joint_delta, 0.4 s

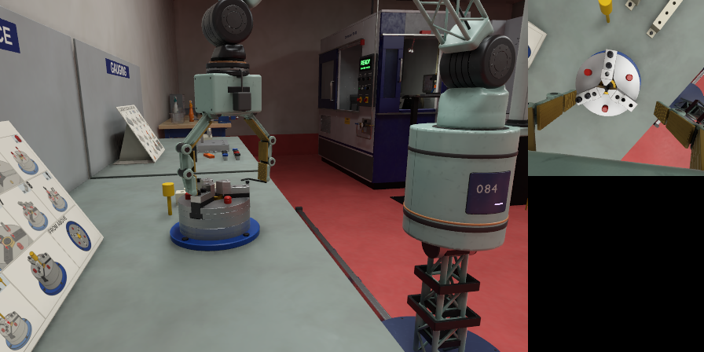R joints 76 42 110 -2 28 77, 209 -713 110, -1 -1 -100, -49 87 0, 176. Torso joints 219. Camera 979 -753 307, -96 15 -22, 15 99 -1

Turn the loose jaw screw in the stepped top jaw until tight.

R494503493514509556499
